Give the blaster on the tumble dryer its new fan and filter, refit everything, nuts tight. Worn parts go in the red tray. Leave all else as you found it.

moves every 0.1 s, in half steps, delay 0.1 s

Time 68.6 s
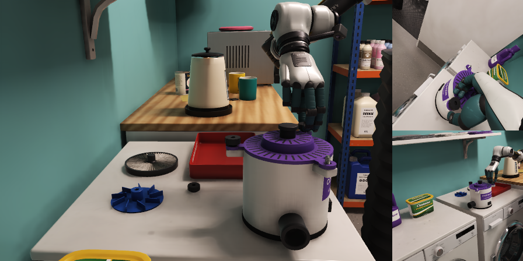C517 R552549415500600500483500401038t515520625i524573625m506573625r490541565l478539559e572526513

R500498498500596500500r500499501
R502500498502596500500
R502500500502598500500t500502500i500499500m500499500
R504500498504606500500t500506500i500496500m500495500
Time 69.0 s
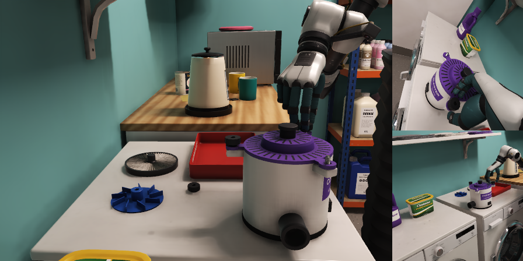C517 R552548415500600499428499431038t515520625i524573625m506573625r490540566l478539559e598544492

R504500500504614498500
R506500499504608498500t500506500i500496500m500495500
R506498499504588500500t500505500i500495500m500495500
R504498498502560500500t500505499m500495500
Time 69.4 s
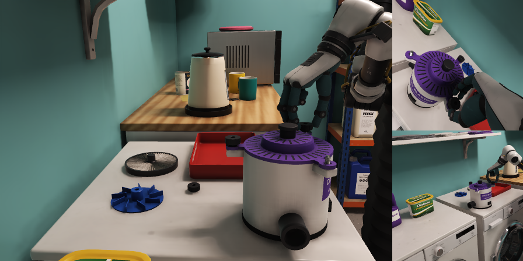C517 R552549415500600499400500494026t515527625i524568625m506567625r490540566l478539559e613545471

Rt500500499i500495500m500501500
R504498500502510500500i500495500
Rt501500500i500498500
Rt501507499m500496499r500500499
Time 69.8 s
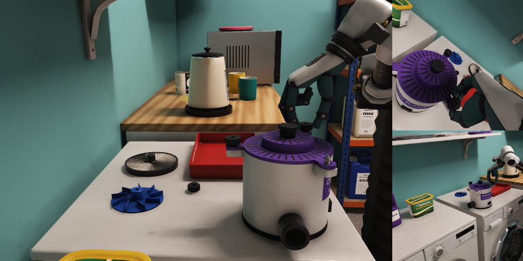C517 R552549415500600500401500513024t514526624i524564626m506567625r490540566l478539559e614544467

R504498500500494500500t501508499i499498499m500495499r500500497l501501498
R504498500500476500500i499497499
R502498500500452500500t501507498i499495498r500500497l501500497
R502498500500418498500t501509498m500495499r500500497l500500498
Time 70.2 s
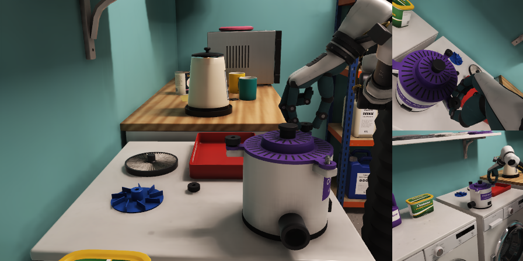C517 R552549415500600500400500504022t515529624i523565626m506566625r490540564l479540557e614545471

R502498500500394500500m500495498r500500497l500500498
R502496500500386500500t501510498r500500497l500500498
R502496500500394500500t500511497i500495499r500500497l500501498
R502496498500398500500t500513497i499494499m500495499l500501498
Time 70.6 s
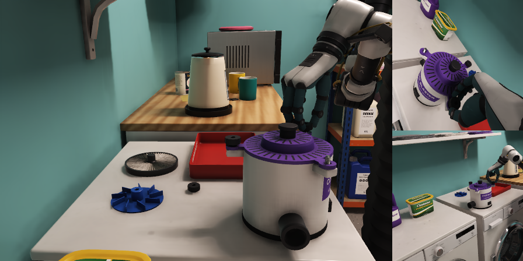C517 R552549415500600501419500442021t515528624i523564625m506565625r490540560l479540554e598544491

R502496498498402500500t500514496m500495498r500501498l500501498
R502496498498402498500i499494498r500501498l500501498
R502498498500400498500l500501498
R502496498500400498500t499514496m500494498r500501499
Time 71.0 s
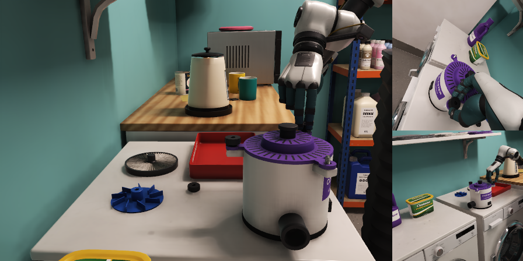C517 R552549416499600501471500404021t516529624i524564625m506565625r490541557l478541552e571525513

R502496496500398498500
R500496496500400498500
R500496496498400498500r499501499
R502496496498392498500
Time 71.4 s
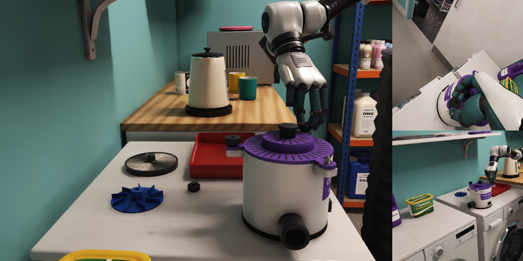C517 R552549416499600501537501407021t515529624i524564625m507565625r490541557l478542551e561515511

R502496496498388498500
R504496496500398498500
R504496496500420498500t500511497i499495499m499495498r500501500
R504496496500452500500t500504499i500498500m500498500
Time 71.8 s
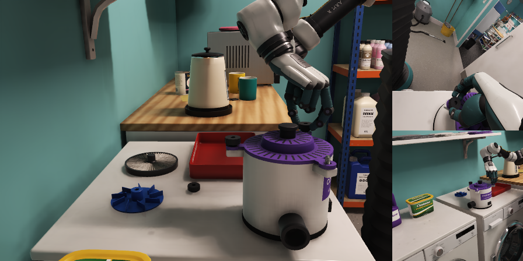C517 R552549416500600500587500451021t515528624i524564625m507565625r490542556l478542551e563521491

Rt499500500i500501500m500501500r500499500
R504496498502516500500t499498500i500503500m501504500r500499500
R502496498502546500500t498496500i500505500m500506500
R502498500502578500500t499495499i500507500m500507500r500499502l500499501
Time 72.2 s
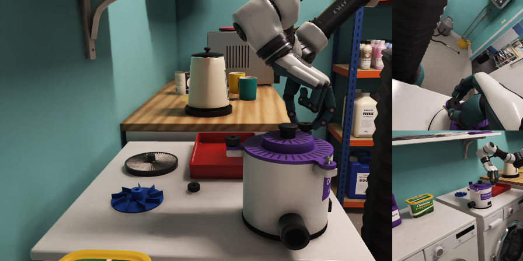C517 R552548415500600500590500457027t516524625i524566625m507567625r490542556l478542551e563521491

R500498502500598502500t499495499i500506500r500499506l501498505
R502498502500608500500t500497500r500499505l500498504
R502496500500606500500t500499500l501498504
R504498498498602500500t501501500r500500502l501498503
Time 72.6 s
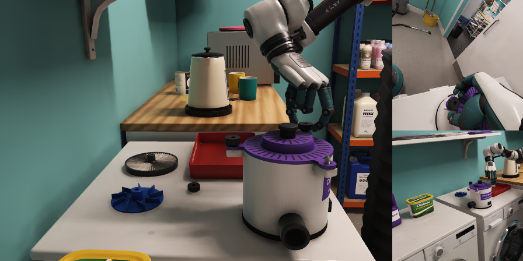C517 R552549415500600501548501412038t514519624i524572625m507572625r490540561l478540555e560514511

R504498496498600502500r500500502
R504498496498602502500r500500502
R502498496500602500500r500500502l500500501
R500498498500598500500r500500502
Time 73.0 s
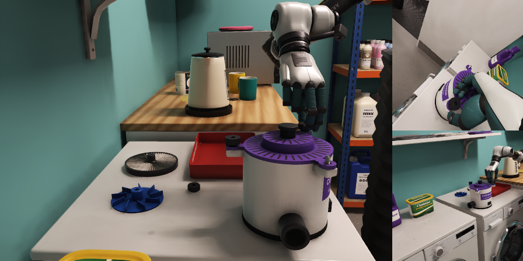C517 R552548415500600500483500401037t515520624i524573625m507573625r490540564l479538558e572526513

R500498498502596500500r500500502l500501501
R502500498502598500500
R502500498502600500500l500501501
R504500500504606500500t500504500i500496500m500496500
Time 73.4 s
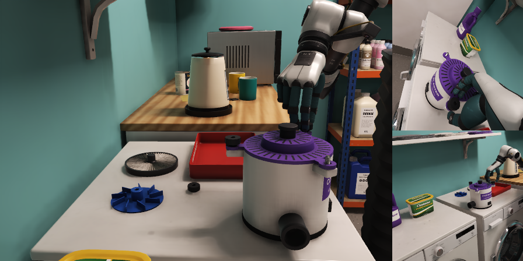C517 R552548415500600499428499431037t515520624i524573625m507573625r490540566l479539559e598544492

R504500500504612500500
R506500499504604500500i500496500m500496500
R504498498504588500500t500503500i500496500m500496500
R504498498502558500500t500503500i500496500m500496500
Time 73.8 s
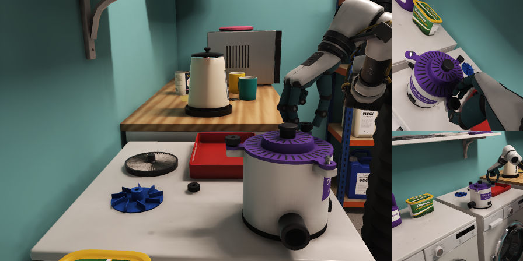C517 R552548415500600499400500493029t515524624i524568625m507568625r490540566l478539559e613545471

R504498500502530500500t500503500i500496500m500496500
R504498500t500503500i500496500m500501500
Rt500503500i500495500
Rt500502500i500499500m499498500
